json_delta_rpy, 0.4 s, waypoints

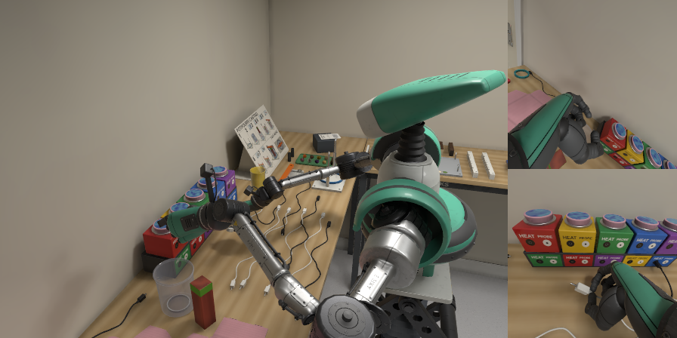R 557 -90 85, 14 47 -87, 93 -37 -5, 0, tips 18 39 106, 21 54 107, 6 45 62, -10 42 56, -22 42 51. L 546 241 357, 50 -73 -46, -76 -63 18, 15, tips 18 -26 107, 17 -68 107, 6 -43 74, -10 -40 67, -21 -39 60. Base. Camera 53 972 895, 33 -84 -43, -94 -35 -4

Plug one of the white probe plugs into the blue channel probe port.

{"right": {"position": {"x": 11.1, "y": -133.1, "z": -0.3}, "rotation": {"roll": 2.5, "pitch": 4.0, "yaw": -25.5}, "thumb": {"thumb_x": 1.2, "thumb_y": 10.8, "thumb_z": -6.6}, "index": {"index_x": 0.3, "index_y": -10.2, "index_z": -6.6}, "middle": {"middle_x": 0.0, "middle_y": -0.4, "middle_z": 0.4}, "ring": {"ring_x": -0.1, "ring_y": 0.2, "ring_z": -0.3}, "little": {"little_x": 0.6, "little_y": -0.7, "little_z": 0.2}}, "left": {"position": {"x": -0.1, "y": 0.2, "z": 0.2}, "grip": 0.15, "thumb": {"thumb_x": 0.0, "thumb_y": 0.1, "thumb_z": 0.0}, "index": {"index_x": -0.1, "index_y": -0.2, "index_z": -0.2}, "middle": {"middle_x": 0.0, "middle_y": 0.6, "middle_z": -0.3}, "ring": {"ring_x": 0.0, "ring_y": -0.1, "ring_z": 0.2}, "little": {"little_x": 0.1, "little_y": -0.7, "little_z": -0.4}}, "base": {"forward": 0.0, "left": 0.1, "turn_left": 0.0}}
